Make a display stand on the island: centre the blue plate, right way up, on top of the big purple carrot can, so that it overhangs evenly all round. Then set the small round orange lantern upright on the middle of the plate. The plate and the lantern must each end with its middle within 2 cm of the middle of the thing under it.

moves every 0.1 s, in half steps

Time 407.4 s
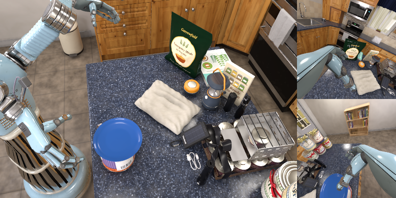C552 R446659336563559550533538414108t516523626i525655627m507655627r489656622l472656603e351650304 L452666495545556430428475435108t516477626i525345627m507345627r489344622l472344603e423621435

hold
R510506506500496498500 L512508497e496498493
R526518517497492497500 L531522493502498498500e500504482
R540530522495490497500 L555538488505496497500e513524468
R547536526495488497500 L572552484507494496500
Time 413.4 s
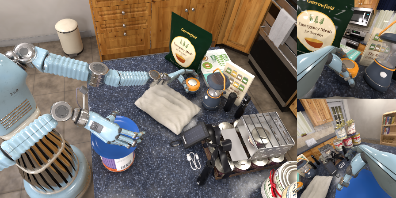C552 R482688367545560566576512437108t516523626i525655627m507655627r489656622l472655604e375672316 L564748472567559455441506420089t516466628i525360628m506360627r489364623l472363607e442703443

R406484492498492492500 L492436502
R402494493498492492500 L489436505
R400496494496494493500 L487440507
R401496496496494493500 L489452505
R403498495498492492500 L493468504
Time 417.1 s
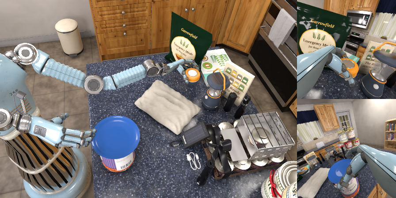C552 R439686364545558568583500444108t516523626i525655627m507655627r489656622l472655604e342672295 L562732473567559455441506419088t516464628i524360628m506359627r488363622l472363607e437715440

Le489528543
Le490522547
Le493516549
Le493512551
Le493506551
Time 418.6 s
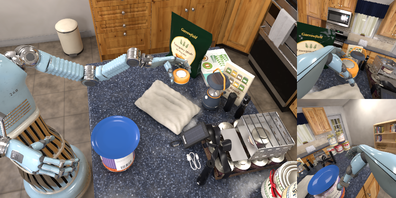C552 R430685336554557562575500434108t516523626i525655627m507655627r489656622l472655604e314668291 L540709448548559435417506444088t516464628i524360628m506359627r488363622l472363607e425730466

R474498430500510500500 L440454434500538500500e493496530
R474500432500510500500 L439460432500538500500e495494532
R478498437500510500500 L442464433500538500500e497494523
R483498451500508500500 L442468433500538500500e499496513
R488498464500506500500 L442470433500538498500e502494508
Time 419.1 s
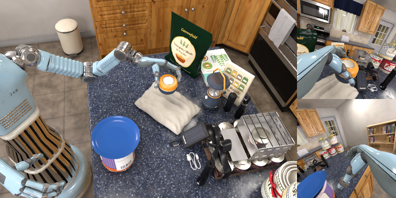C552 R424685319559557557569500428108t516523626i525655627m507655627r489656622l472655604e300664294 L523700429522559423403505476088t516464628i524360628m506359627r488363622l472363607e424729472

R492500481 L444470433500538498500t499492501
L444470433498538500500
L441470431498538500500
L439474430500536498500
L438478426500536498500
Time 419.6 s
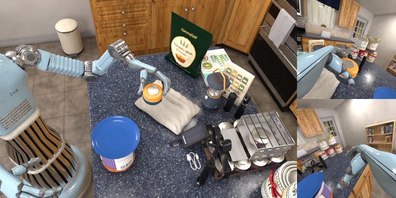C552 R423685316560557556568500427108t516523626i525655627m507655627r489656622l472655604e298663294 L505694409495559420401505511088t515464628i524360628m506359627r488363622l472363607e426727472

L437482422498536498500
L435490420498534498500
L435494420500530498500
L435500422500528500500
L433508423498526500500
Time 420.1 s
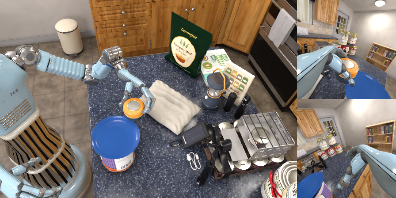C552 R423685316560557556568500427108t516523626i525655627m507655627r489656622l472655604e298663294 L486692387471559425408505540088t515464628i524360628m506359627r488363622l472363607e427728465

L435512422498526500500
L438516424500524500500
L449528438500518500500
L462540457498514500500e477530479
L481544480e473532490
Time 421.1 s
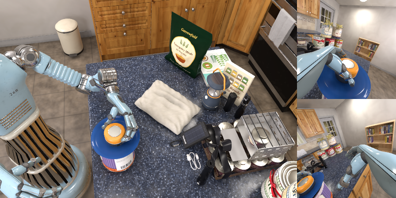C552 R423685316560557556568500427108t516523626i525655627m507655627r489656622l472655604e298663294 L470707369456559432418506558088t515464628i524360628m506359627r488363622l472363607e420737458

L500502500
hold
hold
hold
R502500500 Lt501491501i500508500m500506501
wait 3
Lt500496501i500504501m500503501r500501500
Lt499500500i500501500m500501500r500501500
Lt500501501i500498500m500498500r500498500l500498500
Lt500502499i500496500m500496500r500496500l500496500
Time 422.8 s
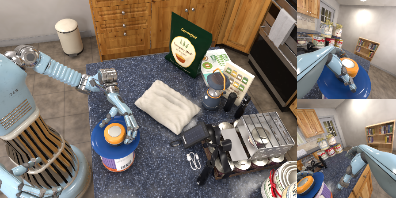C552 R423685316560557556568500427108t516523626i525655627m507655627r489656622l472655604e299663294 L470707369456559432418505558108t516478626i525344627m506344627r488345622l472344603e420737458

Lt500499500
hold
hold
L501490506
L507470515
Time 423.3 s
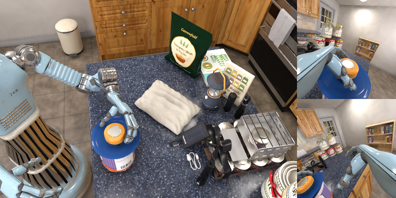C552 R423685316560557556568500427108t516523626i525655627m507655627r489656622l472655604e299663294 L470706369456559432418505558108t516477626i525345627m506345627r488344622l473345604e421737458

L518454525
L530450534500498500500
L545450545498494500500
L558452557498492498500
L565454561498492498500
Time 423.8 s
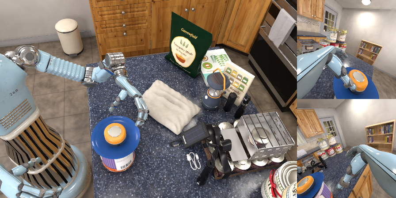C552 R423685316560557556568500427108t516523626i525655627m507655627r489656622l472655604e299663294 L482692381459558430416506554108t516477626i525345627m506345627r488344622l473345604e428728462

L567456563498490500500
L565458559500490500500
L559460554500490498500
L547470543498492498500
L532480532
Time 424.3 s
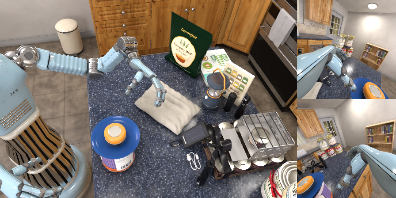C552 R423685316560557556568500427108t516523626i525655627m507655627r489656622l472655604e299663294 L498682395464557426412507548108t516477626i525345627m506345627r488344622l473345604e434716466

L520486518500496500500
L508494506
hold
hold
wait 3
L500502500
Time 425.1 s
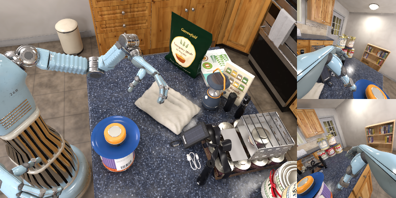C552 R423685316560557556568500427108t516523626i525655627m507655627r489656622l472655604e299663294 L500681397465557426412507546108t516477626i525345627m506345627r488344622l473345604e435714467

hold
hold
hold
hold
hold
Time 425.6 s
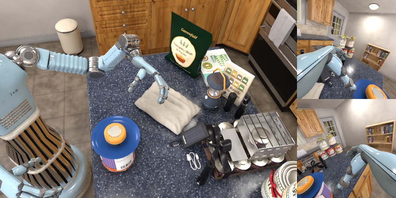C552 R423685316560557556568500427108t516523626i525655627m507655627r489656622l472655604e299663294 L500681397465557426412507546108t516477626i525345627m506345627r488344622l473345604e435715466

hold
hold
hold
hold
hold
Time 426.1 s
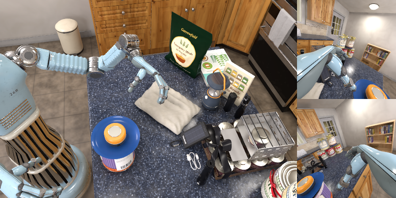C552 R423685316560557556568500427108t516523626i525655627m507655627r489656622l472655604e299663294 L500681397465557426412507546108t516477626i525345627m506345627r488344622l473345604e435715466

done
